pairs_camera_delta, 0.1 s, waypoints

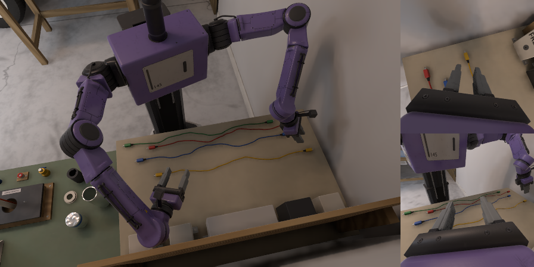R -79 138 843, 27 -71 64, 94 5 -34, 60. L 427 13 1037, 58 51 63, -29 86 -43, 30. Base. Camera 1043, 0 -45 -89

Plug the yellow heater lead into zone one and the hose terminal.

R: position x=-6 y=+1 z=+28 rotation rx=-8.3 ry=-4.8 rz=-16.6 grip=-9 | L: position x=+15 y=+27 z=+14 rotation rx=+0.0 ry=-7.9 rz=-15.7 | base forward=+0 left=+0 turn_left=+0.0
